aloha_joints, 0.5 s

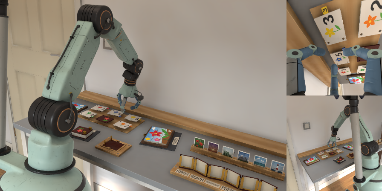R joints 1 22 104 17 42 -146, 477 36 852, 6 19 -98, -67 73 10, 47, tips 0 -31 133, 27 16 132, -27 16 133. Torso joints 182. Base. Camera -633 -645 1427, 83 43 -36, 47 -88 3
[0.025, 0.383, 1.808, 0.298, 0.729, -2.547, 0.33, 0.000, -0.031, 0.133, 0.027, 0.016, 0.132, -0.027, 0.016, 0.133, 0.182, 0.000, 0.000, 0.000]

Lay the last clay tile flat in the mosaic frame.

[0.266, 0.403, 1.768, 0.220, 0.776, -2.537, 0.33, 0.000, -0.032, 0.133, 0.027, 0.016, 0.132, -0.027, 0.016, 0.133, 0.182, 0.000, 0.000, 0.000]
